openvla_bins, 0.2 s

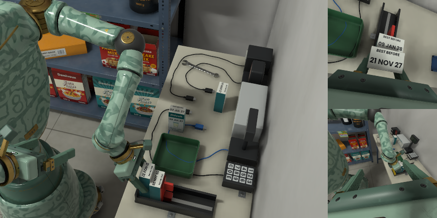R -272 95 904, 48 -22 85, 88 16 -45, 110. L -54 222 1162, 49 69 53, -26 69 -67, 55. Base. Camera 1124, 0 -63 -77

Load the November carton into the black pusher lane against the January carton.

128 128 128 128 128 128 255 126 135 133 138 129 127 121 128 128 128
